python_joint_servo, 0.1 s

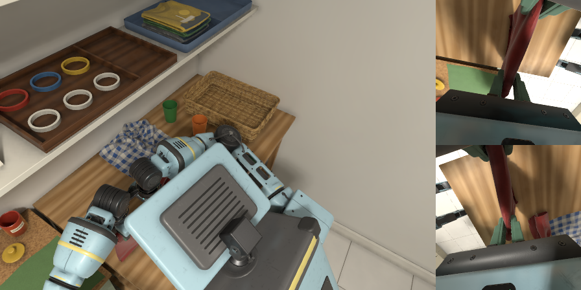R joints 138 18 -81 95 103 -101 -10, 486 -37 980, 4 0 -100, 100 -1 4, 12. L joints 139 24 -83 97 103 -100 -15, 497 77 979, 4 0 -100, -100 1 -4, 21. Torso joints 299. Base. Camera 74 288 1867, 33 -59 -74, -83 -56 7
right.servo_j([2.410, 0.315, -1.416, 1.661, 1.791, -1.766, -0.172])
right.gripper.move(0.012)
left.servo_j([2.426, 0.421, -1.443, 1.699, 1.801, -1.754, -0.266])
left.gripper.move(0.021)
torso.move(0.299)
base.move(0.000, 0.000, 0.000)

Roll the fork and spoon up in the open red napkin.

right.servo_j([2.448, 0.324, -1.449, 1.691, 1.828, -1.737, -0.158])
right.gripper.move(0.010)
left.servo_j([2.432, 0.429, -1.438, 1.729, 1.813, -1.758, -0.239])
left.gripper.move(0.019)
torso.move(0.300)
